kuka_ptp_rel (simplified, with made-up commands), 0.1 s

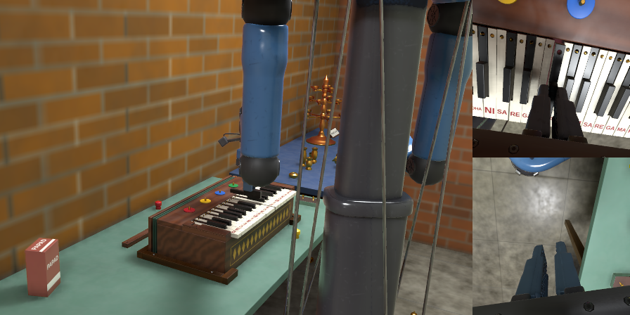R joints -10 -3 114 0 -112 24, 405 -159 186, 0 0 -100, 24 97 0, 15. L joints 0 -11 120 0 -109 -120, 360 214 171, 0 -1 -100, 87 -50 0, 10. Torso joints 785. Base. Camera -1137 321 677, 96 -4 -27, -3 -100 4

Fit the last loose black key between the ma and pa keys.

L: PTP_REL {A1 0.00, A2 -0.09, A3 -0.47, A4 0.00, A5 0.56, A6 0.00}
L: GRIP(0.3)
